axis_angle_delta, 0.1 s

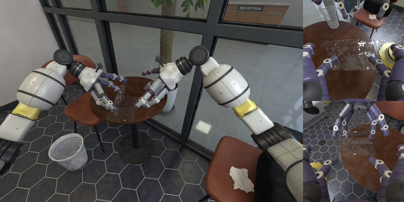R 775 8 857, 9 78 -61, 99 -11 0, 202, tips 29 -154 213, 29 157 212, -29 76 235, -29 -75 235. L 830 157 794, -9 -75 -66, -99 11 0, 202, tips 29 142 222, 29 -146 219, -29 -75 235, -29 75 234. Camera 168 -5 1278, 78 -5 -63, -6 -100 0

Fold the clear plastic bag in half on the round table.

right position: 0.0 0.0 0.0; thumb: 0.0 0.0 0.0; index: 0.0 0.0 0.0; middle: 0.0 0.0 0.0; ring: 0.0 0.0 0.0
left position: -0.2 -1.9 -1.2; rotation: -0.28 -0.75 0.60 0.1; index: 0.0 0.0 0.0; middle: 0.0 0.0 0.0; ring: 0.0 0.0 0.0
